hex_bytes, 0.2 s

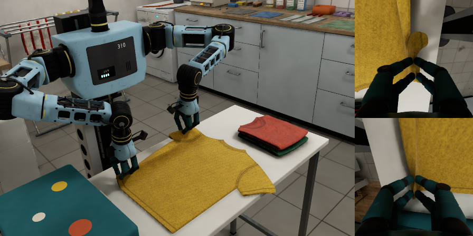R -214 642 862, -10 99 12, 65 15 -75, 0, tips 19 -6 131, 19 8 131, -19 8 132, -19 -7 132. L -7 614 1077, -10 99 11, -65 -15 75, 0, tips 19 7 131, 19 -8 131, -19 -3 131, -19 12 130. Base. Camera 688, -3 47 88, 100 6 0

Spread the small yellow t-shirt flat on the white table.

80183E7CA87E7F7803FFF8008008008008008008008008008008008008017567AB78C7E87FAFFF800800800800800800800800800800800800800800800
